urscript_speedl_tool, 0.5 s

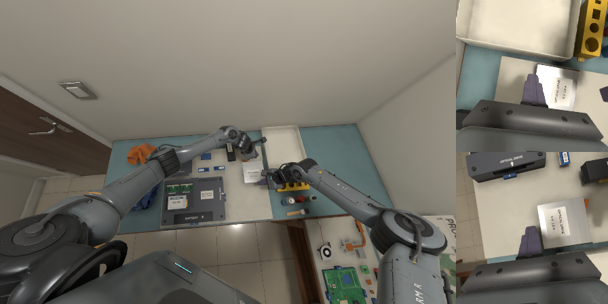R 174 825 155, -47 88 -4, -7 0 100, 0. L 159 825 317, 47 88 4, 8 0 -100, 0. Base. Head 25 68. Camera 945, 0 93 38, 100 0 0

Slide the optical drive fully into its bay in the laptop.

speedl(in_tool([-0.015, 0.001, 0.035, 0.01, 0.00, -0.02]), a=5) # right
rq_move(254) # right
speedl(in_tool([-0.020, -0.005, 0.034, 0.00, 0.00, 0.00]), a=5) # left
rq_move(255) # left
set_base([0.000, 0.000, 0.000])
set_head([0.00, 0.00])
